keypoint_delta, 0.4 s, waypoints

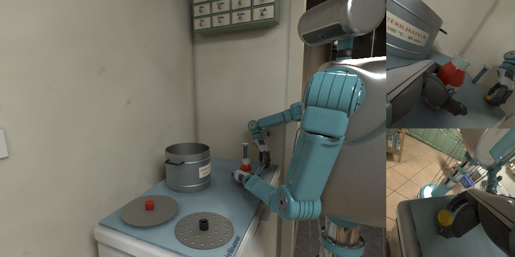R 385 467 1262, 0 100 1, 10 1 -100, 54, tips 16 12 125, 24 82 126, 6 81 125. L 252 449 1069, 53 28 80, 83 0 -55, 87, tips 15 4 124, 21 -99 126, 4 -97 125. Base. Camera 504, -1 19 98, 100 4 0

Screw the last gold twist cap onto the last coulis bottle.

R500512500500500505500500496t500499500i500500500 L500500500489499506510499493t500493500i500505500m500508500 B500500500
